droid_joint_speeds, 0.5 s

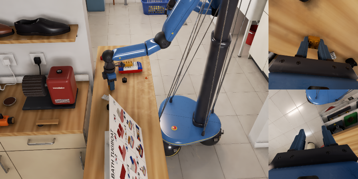R joints 1 -31 141 0 -110 -1, 236 -218 157, 0 0 -100, 0 100 0, 50. L joints 25 21 64 0 -85 10, 510 416 20, 0 0 -100, -58 82 0, 31. Torso joints 832. Base. Camera 100 1519 1034, 17 -73 -67, -97 -23 0

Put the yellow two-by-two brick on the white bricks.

[0.01, 0.00, 0.00, 0.00, 0.00, -0.01, 0.47, -0.14, -0.25, 0.66, 0.00, -0.41, 0.04, 0.99, 0.000, 0.000, 0.000, 0.000]
